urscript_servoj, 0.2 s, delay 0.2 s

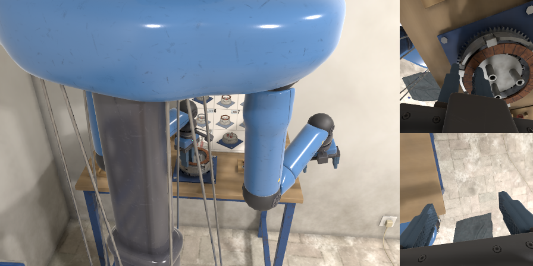R joints 18 -3 110 0 -86 140, 476 -344 132, 35 -11 -93, 34 -91 23, 94. L joints -18 -8 108 0 -101 98, 369 123 77, -1 0 -100, 99 -17 -1, 23. Torso joints 830. Base. Camera -590 -348 920, 76 33 -56, 41 -91 1
servoj([0.3138, -0.0439, 1.9213, 0.0019, -1.5065, 2.4362]) # right
rq_move(0) # right
servoj([-0.3072, -0.1423, 1.8920, 0.0059, -1.7545, 1.7070]) # left
rq_move(192) # left
set_torso([0.830])
set_base([0.000, 0.000, 0.0000])

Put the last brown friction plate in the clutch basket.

servoj([0.3142, -0.0433, 1.9204, 0.0022, -1.5063, 2.4358]) # right
servoj([-0.3108, -0.1455, 1.8647, 0.0014, -1.7189, 1.7023]) # left
rq_move(151) # left
set_base([0.000, 0.000, -0.0001])
